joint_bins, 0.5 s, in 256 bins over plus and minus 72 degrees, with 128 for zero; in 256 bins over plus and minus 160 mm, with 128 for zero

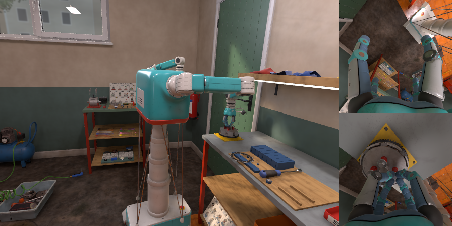R joints 85 36 -89 87 -89 73 73, 478 -115 98, -1 0 -100, -100 10 1, 7, tips 0 -10 122, 10 0 123, 0 10 122, -12 0 122. L joints 52 93 -20 129 -65 106 -34, 298 363 330, 0 0 -100, 0 -100 0, 126, tips 0 73 123, 73 0 123, 0 -73 123, -73 0 123. Torso joints 471. Base. Camera -366 -1096 482, 36 90 -24, 93 -36 3

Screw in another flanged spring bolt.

130 128 126 128 130 126 234 0 128 128 128 128 128 128 128 128 128 128 128 128 129 128 128 128 129 129 128 255 128 128 128 128 128 128 128 128 128 128 128 128 126 128 128 128
